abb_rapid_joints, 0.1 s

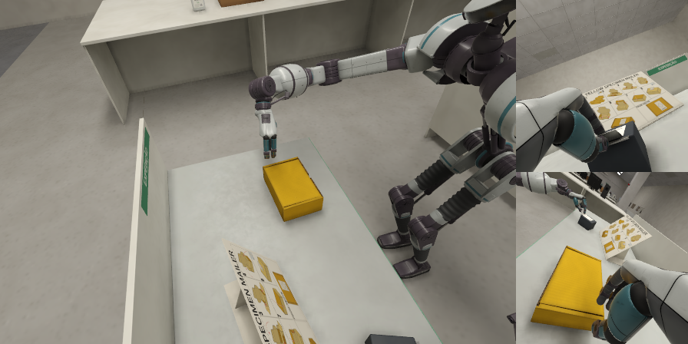R joints 88 39 -53 87 93 -75 -43, 787 -124 145, 1 7 -100, 17 98 7, 29, tips 21 33 153, 30 82 154, 5 83 154. L joints 8 30 47 104 98 -44 -49, 552 657 90, 72 -17 -67, -69 -3 -73, 0, tips 22 -54 151, 25 -68 154, 9 -54 80. Torso joints 430. Base. Camera 914 740 904, -5 -70 -71, -98 15 -8
T_ROB_R: MoveAbsJ [88.4,39.0,-52.7,87.0,93.3,-74.7,-43.2], vmax, fine, tool0;
T_ROB_R: g_MoveTo 29.0;
T_ROB_R: Set_thumb [21.3,33.3,153.1];
T_ROB_R: Set_index [30.2,82.5,154.4];
T_ROB_R: Set_middle [5.4,82.8,154.4];
T_ROB_L: MoveAbsJ [7.8,29.9,46.9,104.3,98.0,-44.2,-48.7], vmax, fine, tool0;
T_ROB_L: g_MoveTo 0.0;
T_ROB_L: Set_thumb [21.8,-53.9,151.2];
T_ROB_L: Set_index [24.9,-68.3,154.2];
T_ROB_L: Set_middle [8.8,-54.0,80.4];
Set_torso [429.7];
Set_base [0.0,0.0,0.0];

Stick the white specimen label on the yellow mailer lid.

T_ROB_R: MoveAbsJ [88.4,39.0,-52.7,86.9,93.4,-74.7,-43.3], vmax, fine, tool0;
T_ROB_R: Set_thumb [21.5,33.9,153.2];
T_ROB_R: Set_middle [5.5,82.2,154.4];
T_ROB_L: MoveAbsJ [7.9,32.3,46.6,105.8,96.0,-43.3,-43.9], vmax, fine, tool0;
T_ROB_L: Set_thumb [24.7,-75.9,141.2];
T_ROB_L: Set_index [29.9,-41.3,141.2];
T_ROB_L: Set_middle [8.8,-55.0,78.4];
Set_base [-0.1,0.0,0.0];
